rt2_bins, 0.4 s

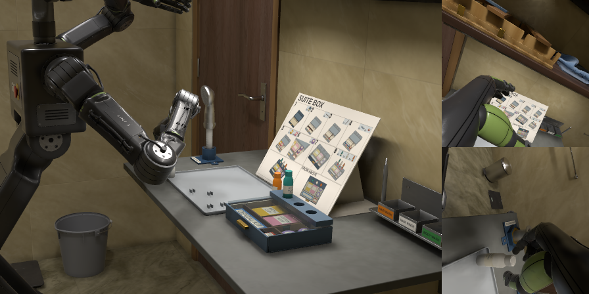R 380 -81 92, 38 26 -89, -52 86 3, 19, tips 15 23 124, 15 71 125, 6 43 74, -10 40 66, -21 39 60. L 369 -123 549, 29 -87 -39, -95 -31 -2, 96, tips 15 12 123, 21 -106 124, 4 -106 125, -13 -107 122, -28 -104 102. Camera -328 -1829 598, 44 86 -25, 89 -45 2

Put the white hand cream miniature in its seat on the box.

0 128 128 127 128 128 128 231 128 131 129 128 123 128 128 128 128 128 128 128 128 128 128 128 128 128 128 128 128 0 128 128 128 128 128 128 128 128 128 128 128 128 128 128 128
